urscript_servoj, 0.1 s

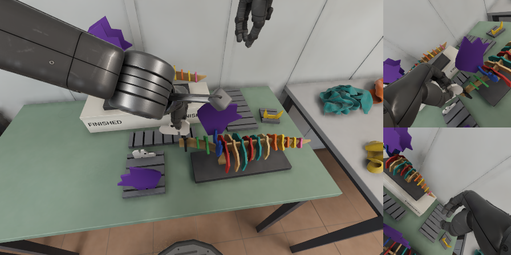R joints 125 50 -94 101 88 -77 43, 501 -203 1222, 6 1 -100, 98 18 6, 13, tips 15 33 124, 23 61 126, 6 61 126, -10 41 66, -22 39 60. L joints 138 14 -119 124 76 -54 101, 384 -22 1075, 6 -1 -100, -96 27 -6, 0, tips 15 -39 124, 23 -54 125, 6 -54 125, -10 -42 56, -22 -42 51. Torso joints 312. Base. Head -8 47. Camera 84 -12 1400, 65 -9 -75, -14 -99 0
servoj([2.1887, 0.8672, -1.6471, 1.7660, 1.5425, -1.3431, 0.7567]) # right
rq_move(222) # right
set_thumb([0.015, 0.033, 0.124]) # right
set_index([0.023, 0.061, 0.126]) # right
set_middle([0.006, 0.061, 0.126]) # right
set_ring([-0.010, 0.041, 0.066]) # right
set_little([-0.022, 0.039, 0.060]) # right
servoj([2.4062, 0.2393, -2.0737, 2.1577, 1.3239, -0.9492, 1.7569]) # left
rq_move(254) # left
set_thumb([0.015, -0.039, 0.124]) # left
set_index([0.023, -0.054, 0.125]) # left
set_middle([0.006, -0.054, 0.125]) # left
set_ring([-0.010, -0.042, 0.056]) # left
set_little([-0.022, -0.042, 0.051]) # left
set_torso([0.312])
set_base([0.000, 0.000, 0.0000])
set_head([-0.1380, 0.8264])

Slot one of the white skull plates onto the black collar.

rq_move(223) # right
set_thumb([0.014, 0.033, 0.125]) # right
set_little([-0.021, 0.039, 0.060]) # right
servoj([2.3808, 0.1566, -2.0225, 2.1135, 1.3757, -1.0916, 1.9041]) # left
rq_move(255) # left
set_thumb([0.018, -0.062, 0.114]) # left
set_index([0.021, -0.042, 0.120]) # left
set_middle([0.005, -0.042, 0.119]) # left
set_little([-0.021, -0.041, 0.051]) # left
set_head([-0.1393, 0.8266])
